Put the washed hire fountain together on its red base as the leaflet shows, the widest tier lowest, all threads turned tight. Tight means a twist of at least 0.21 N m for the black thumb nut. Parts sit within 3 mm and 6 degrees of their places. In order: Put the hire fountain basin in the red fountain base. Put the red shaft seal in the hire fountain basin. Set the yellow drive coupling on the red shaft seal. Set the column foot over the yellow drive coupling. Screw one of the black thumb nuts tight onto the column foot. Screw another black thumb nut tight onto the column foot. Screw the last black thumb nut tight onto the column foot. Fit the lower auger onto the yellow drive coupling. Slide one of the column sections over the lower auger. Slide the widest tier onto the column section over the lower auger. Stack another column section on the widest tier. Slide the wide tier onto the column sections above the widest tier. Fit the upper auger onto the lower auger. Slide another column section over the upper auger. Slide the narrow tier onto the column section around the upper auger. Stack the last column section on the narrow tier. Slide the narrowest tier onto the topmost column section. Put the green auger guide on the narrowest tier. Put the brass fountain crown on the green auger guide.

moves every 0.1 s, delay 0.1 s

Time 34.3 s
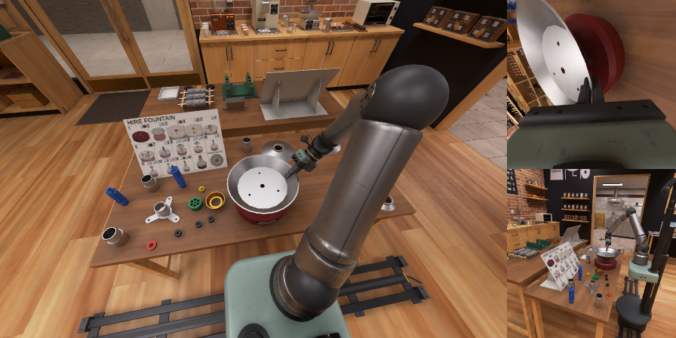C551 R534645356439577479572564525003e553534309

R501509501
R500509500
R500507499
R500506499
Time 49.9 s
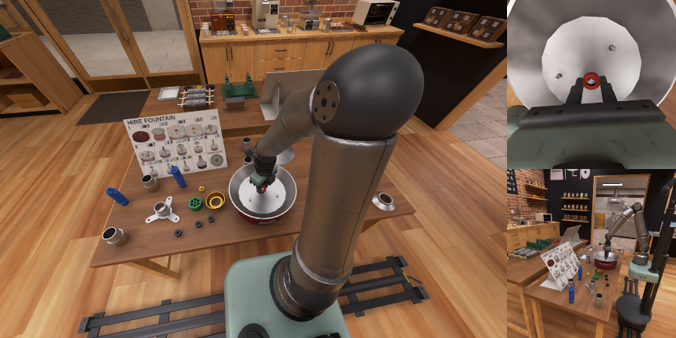C551 R508654347499600501568500573032e528525295

R500509499
R500509499
R500509499
R501509499499500500500
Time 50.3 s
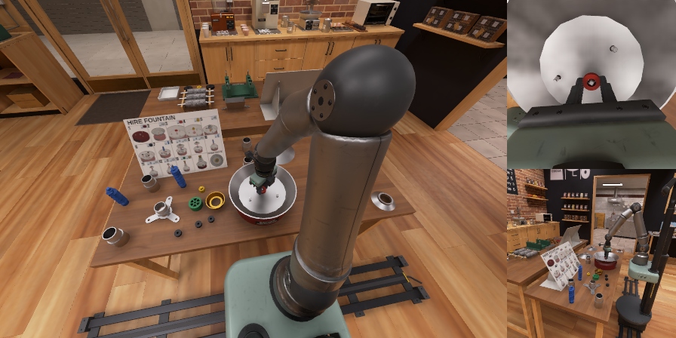C551 R508656347499600501568500573031e528525296

R501510499
R500510499
R500509499
hold
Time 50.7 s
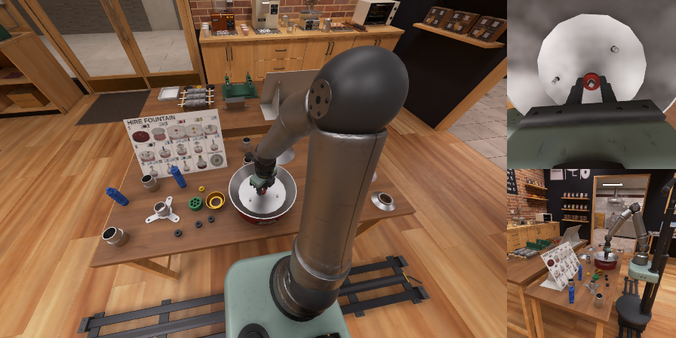C551 R508658347499600500568501573031e528526298

hold
R500503499
R500501499
hold
R500501499499500500513
hold
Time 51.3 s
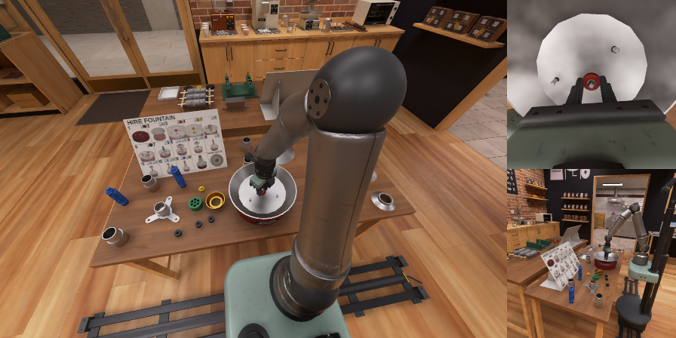C551 R508659347499600500568500573031e528526298

hold
hold
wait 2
R500492501
R500483501
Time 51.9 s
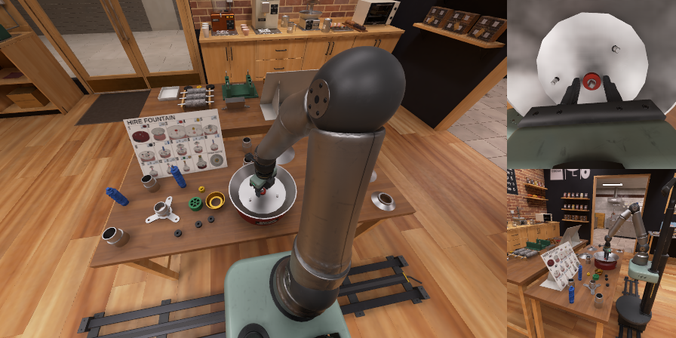C551 R508659347499600500568501573044e528526299

R497477500
R492477501
R479481504
R466487507
